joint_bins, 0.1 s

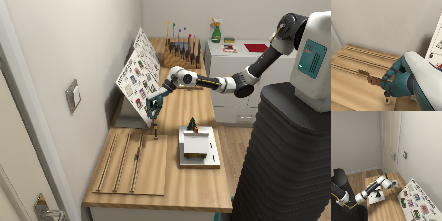R joints 14 20 97 36 -62 30, 554 -269 148, 18 54 -82, 96 -29 2, 0, tips 14 41 124, 16 54 126, 7 44 65, -10 41 58, -22 41 53. Torso joints 457. Base. Camera 730 614 810, -21 -79 -57, -97 25 0

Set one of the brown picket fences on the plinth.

127 128 129 128 128 129 1 128 128 128 128 128 128 128 128 128 128 128 128 128 128 128 128 128 128 128
